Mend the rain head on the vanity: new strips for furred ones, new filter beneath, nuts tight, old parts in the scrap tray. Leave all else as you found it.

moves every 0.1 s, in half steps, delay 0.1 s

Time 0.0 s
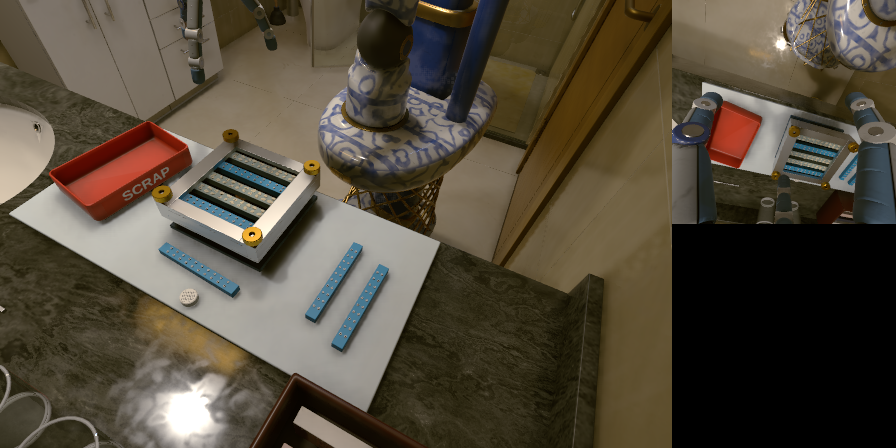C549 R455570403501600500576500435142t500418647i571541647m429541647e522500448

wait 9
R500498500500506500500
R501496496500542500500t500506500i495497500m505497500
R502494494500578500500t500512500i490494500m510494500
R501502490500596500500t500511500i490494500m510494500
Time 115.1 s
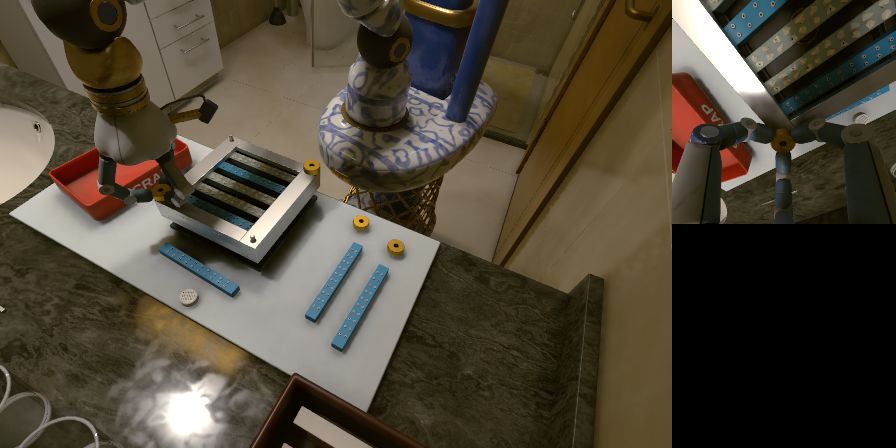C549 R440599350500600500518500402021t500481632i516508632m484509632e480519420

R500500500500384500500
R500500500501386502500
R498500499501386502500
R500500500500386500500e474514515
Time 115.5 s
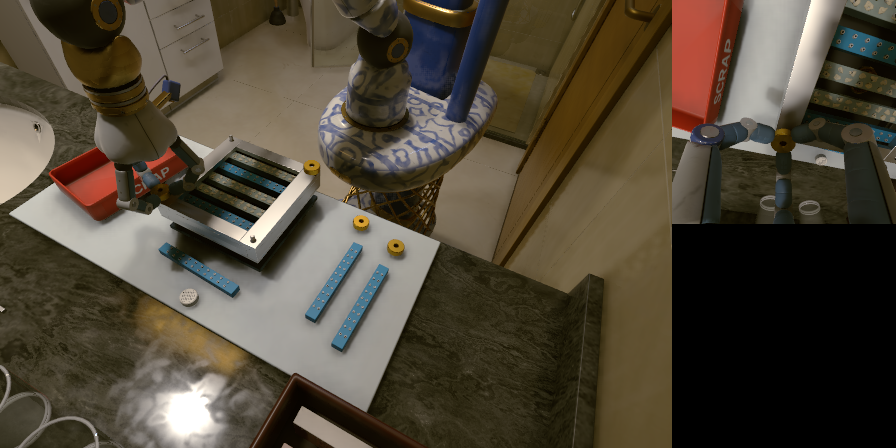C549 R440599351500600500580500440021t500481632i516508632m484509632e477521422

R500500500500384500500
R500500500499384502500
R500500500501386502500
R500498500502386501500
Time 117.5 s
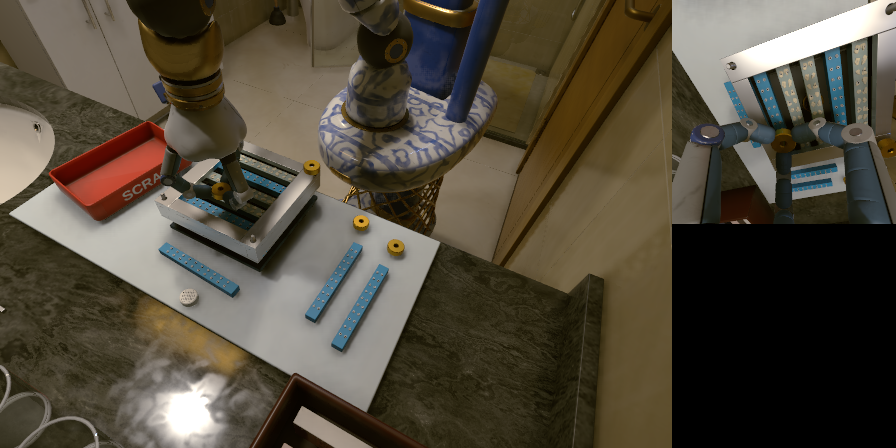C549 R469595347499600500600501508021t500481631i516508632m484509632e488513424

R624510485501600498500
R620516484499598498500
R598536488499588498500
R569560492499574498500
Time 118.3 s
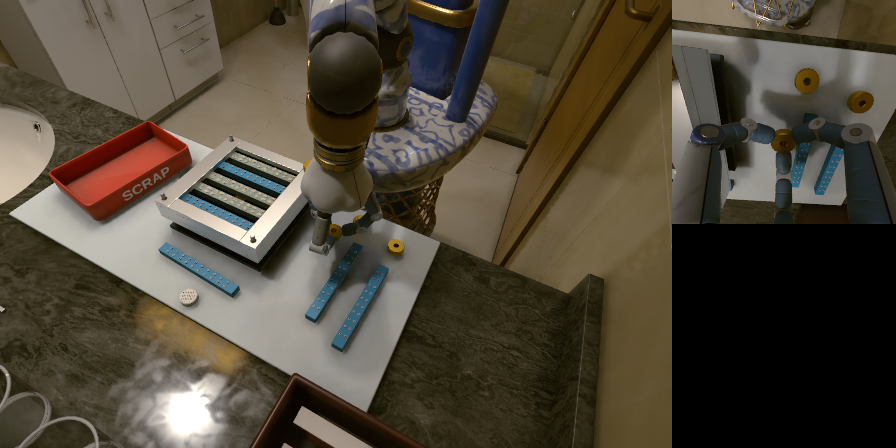C549 R501613343500600500561500421021t500481631i516508632m484509632e498512414

R500518500
R500506500
hold
hold
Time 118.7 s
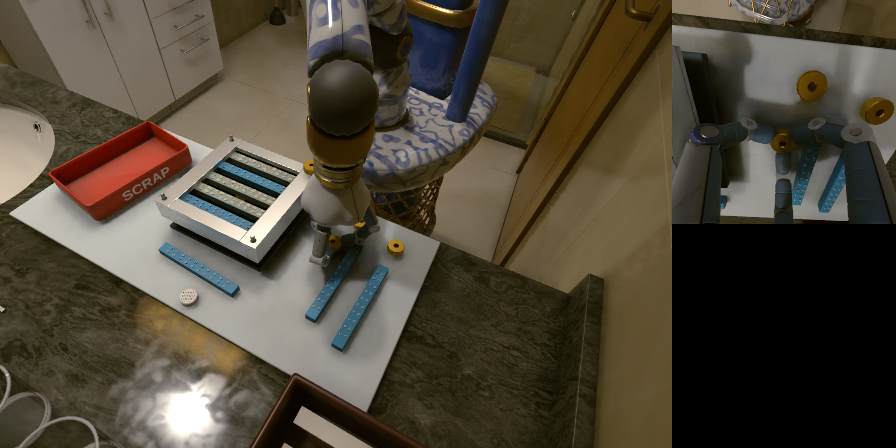C549 R501616343500600500561500421021t500480631i516507631m483509632e497513413

hold
hold
hold
Rt500501499i498499499m501499499
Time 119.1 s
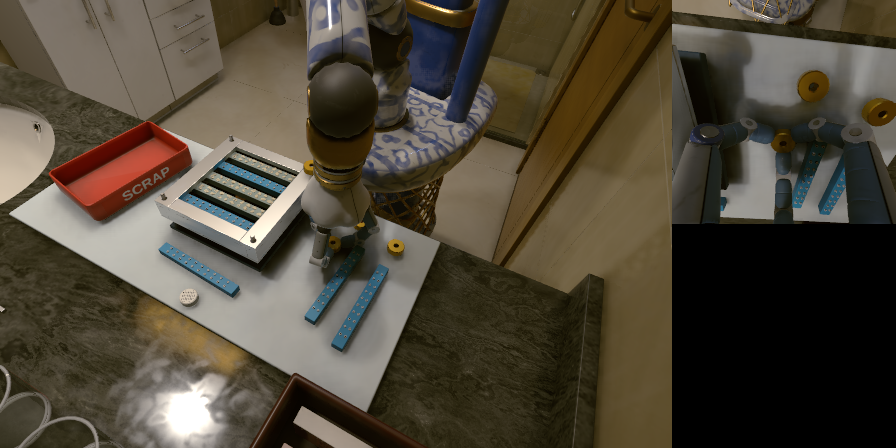C549 R501617343500600500561500421022t500481631i516508632m483509632e497513413

Rt500500501i499500500m501500500
R500498500t500499500i501500500m499500500
Rt500498500i502501500m499501500
Rt500498500i502501500m498501500
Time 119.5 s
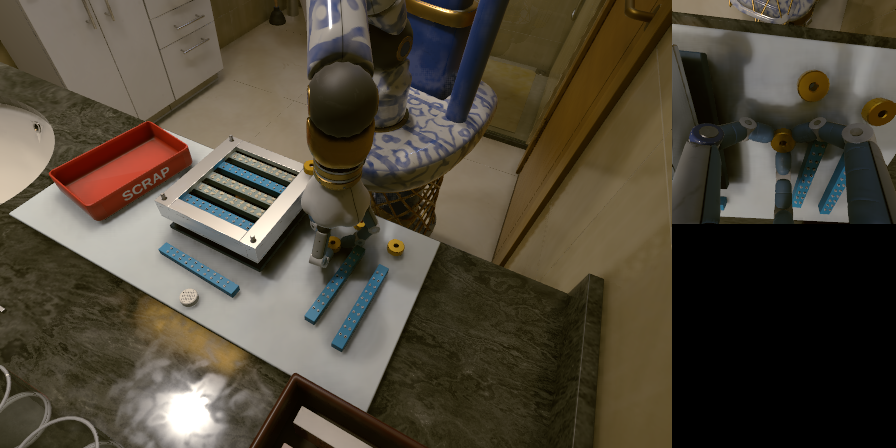C549 R501616343500600500561500421025t500479632i517509633m482509632e497513413

Rt500497500i503501500m497502500
Rt500495500i506504500m495503500
Rm496503500
Ri503503500
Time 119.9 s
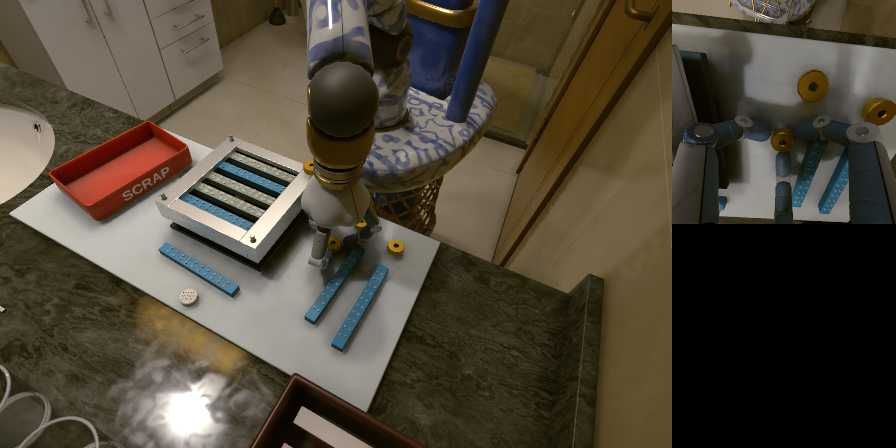C549 R501616343500600500561500421033t500475632i521511633m479512632e497513413

Rt500499501
hold
hold
R500486500
R500460500
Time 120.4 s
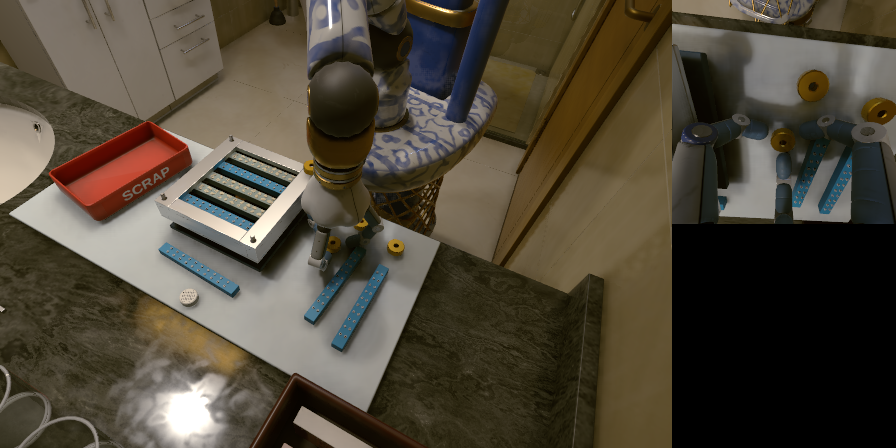C549 R501616343500600500561500421037t500473633i523513633m477513632e497513413

R499438502500512500500
R501428502500532500500
R499436504501558498500
R497456510501586498500
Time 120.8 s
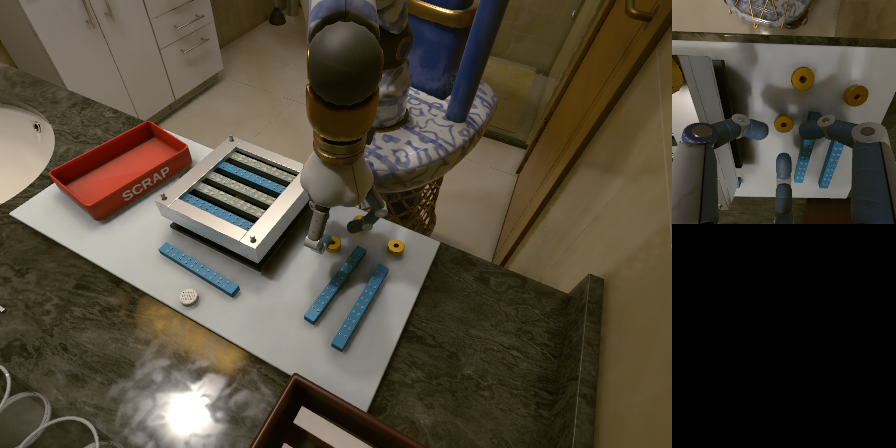C549 R501605343499600500553500415037t500473633i523513633m477513632e501510418

R493472515500604500500
R492480520500610500500
R491482522501610498500
R491484522501608498500
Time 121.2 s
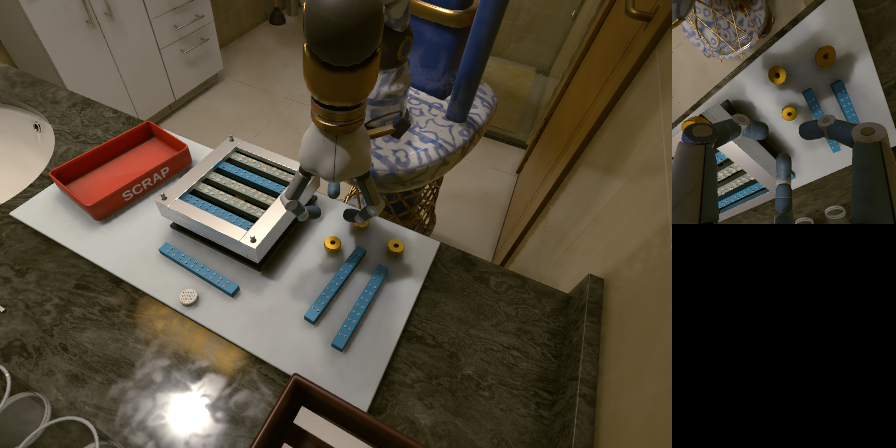C549 R500598346499600500485500401037t500473633i523513633m477513632e508506422

R491484522500608500500
R491484524500610500500
R490486526500610500500
R490492526500610500500
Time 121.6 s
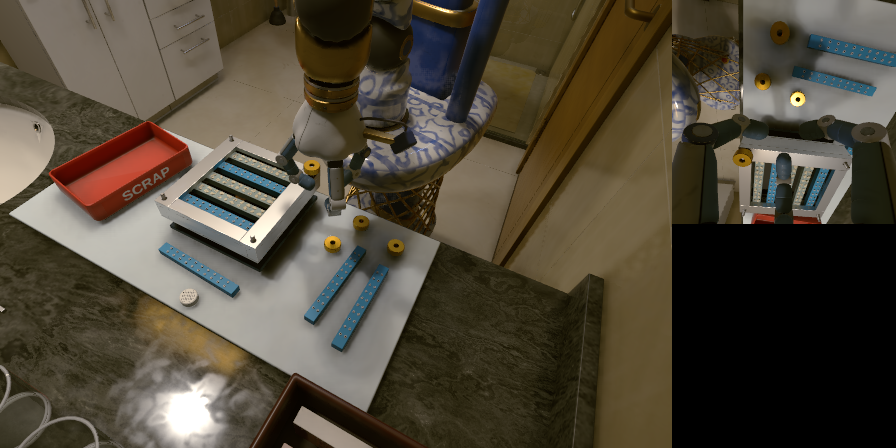C549 R498594351500600500418500443037t500473633i523513633m477513632e512504426

R490494526500610500500
R490496526500610500500
R489498528500610500500
R489498528500610500500
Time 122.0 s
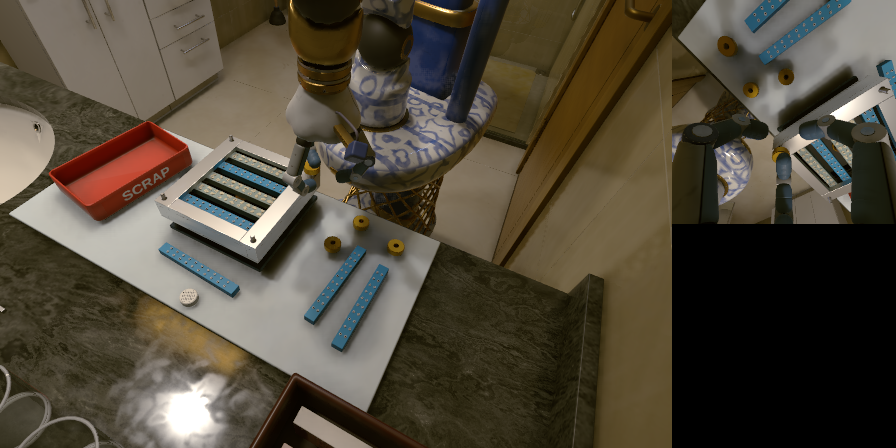C549 R496593357500600500405499530037t500473633i523513633m477513632e517502431

R489500528500608500500
R489500528498608499500
R489500528498610499500
R490502526500608500500
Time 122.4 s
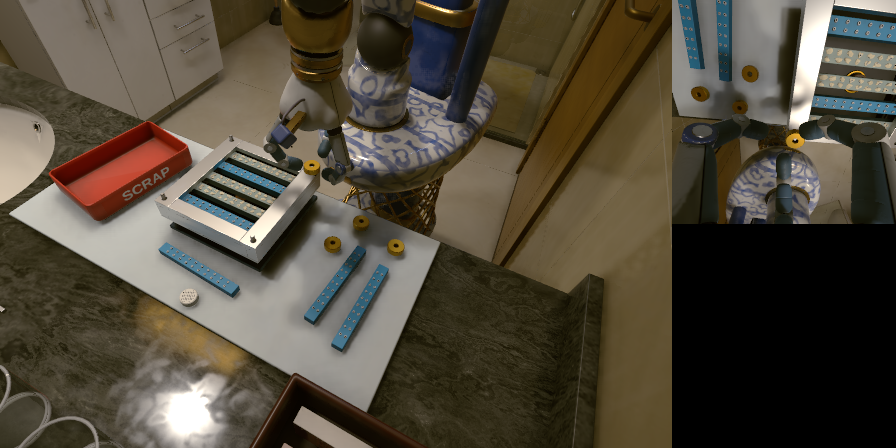C549 R493593363500600500455500589037t500473633i523513633m477513632e519501435

R492504519501584498500
R498502508500542500500
hold
hold
